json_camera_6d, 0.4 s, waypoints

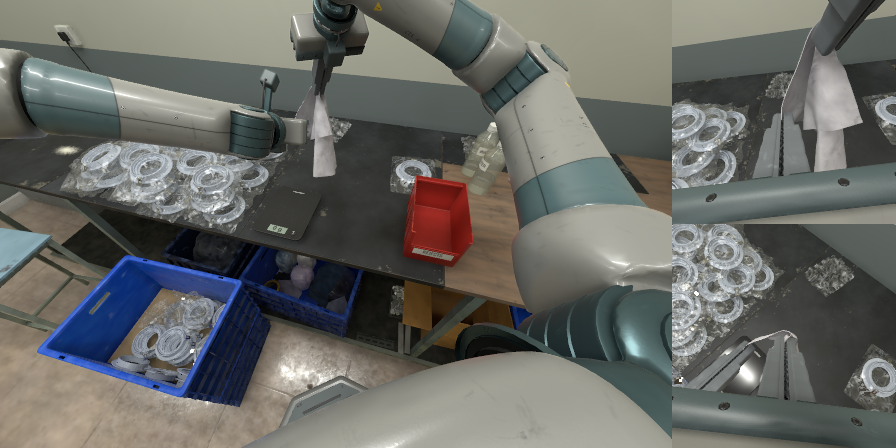R -41 -321 560, -21 9 97, 94 -26 22, 2. L -104 -253 620, 14 -41 90, 99 13 -10, 2. Camera 1506, 0 -64 -77
{"right": {"position": [-0.041, -0.321, 0.560], "rotation": [-0.272, -0.962, 0.029, 0.940, -0.259, 0.224], "gripper": 0.002}, "left": {"position": [-0.104, -0.253, 0.620], "rotation": [0.080, -0.903, -0.422, 0.986, 0.133, -0.098], "gripper": 0.002}}

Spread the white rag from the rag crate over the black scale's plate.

{"right": {"position": [-0.026, -0.308, 0.569], "rotation": [-0.359, -0.931, -0.071, 0.880, -0.362, 0.308], "gripper": 0.006}, "left": {"position": [-0.134, -0.279, 0.589], "rotation": [0.163, -0.977, -0.138, 0.974, 0.182, -0.138], "gripper": 0.000}}
